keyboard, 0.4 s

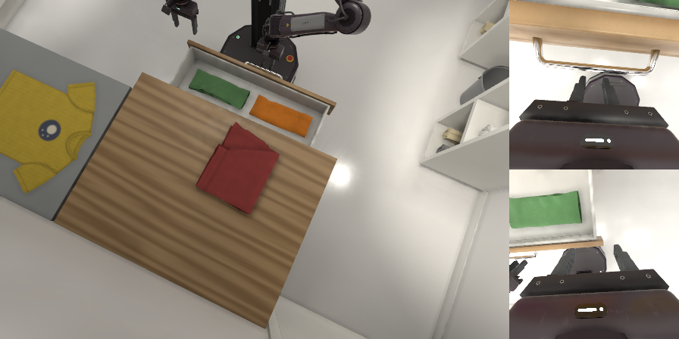R -277 1073 805, -7 98 -16, -91 0 42, 73. L 61 1254 741, -11 96 -24, -91 0 42, 30. Base. Camera 2011, 0 98 19, 100 0 0

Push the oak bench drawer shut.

R> d1 w1 L> a19 f1 s39 k1 j1
